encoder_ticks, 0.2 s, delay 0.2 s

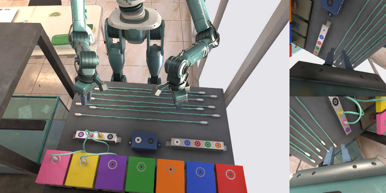R joints 35 2 -25 89 -2 -112 -50, 533 -152 168, 25 -22 -94, 90 -29 31, 22. L joints 46 26 -38 88 34 -109 -44, 535 235 177, 13 16 -98, -95 -26 -17, 22. Torso joints 482. Base. Camera 945 133 881, -53 -4 -85, -7 100 -1
2445,2074,1761,3065,2031,778,1477,22,2567,2344,1615,3046,2438,810,1550,22,482,0,0,2048

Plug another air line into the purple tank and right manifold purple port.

2446,2074,1761,3066,2030,776,1477,22,2566,2345,1616,3048,2439,810,1550,22,482,0,6,2030
